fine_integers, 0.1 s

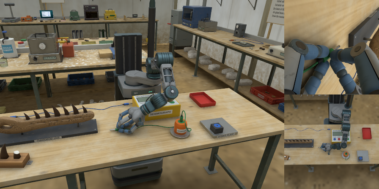R 563 -201 24, -13 -80 -59, -76 -30 57, 9, tips 0 -20 155, 10 0 153, 0 8 152, -19 0 155. Base. Camera 1512 -336 695, -86 24 -44, 26 97 1
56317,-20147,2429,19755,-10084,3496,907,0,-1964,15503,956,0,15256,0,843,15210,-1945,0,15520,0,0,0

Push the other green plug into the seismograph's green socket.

56314,-20138,2396,19762,-10067,3483,0,0,1081,13423,-2744,0,11856,0,-2857,11810,2475,0,11772,-1,0,0
